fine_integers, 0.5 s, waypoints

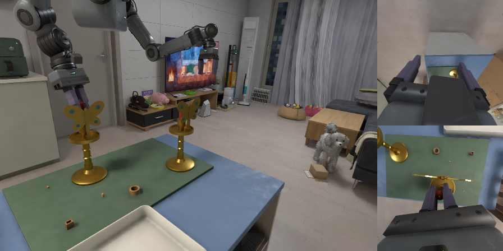R 81 -546 258, 34 -18 -92, -48 -88 -1, 19. L 536 -19 332, -2 -17 -98, 61 -78 12, 94. Base. Camera 379 -1208 456, 6 94 -34, 100 -4 5
8085,-54567,25803,28975,-7499,5826,1889,53610,-1931,33156,28245,9598,-1180,9400,0,0,0

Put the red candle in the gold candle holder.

8084,-54570,23914,28962,-7487,5819,0,53610,-1889,33180,28248,9600,-1177,9400,5,1,2
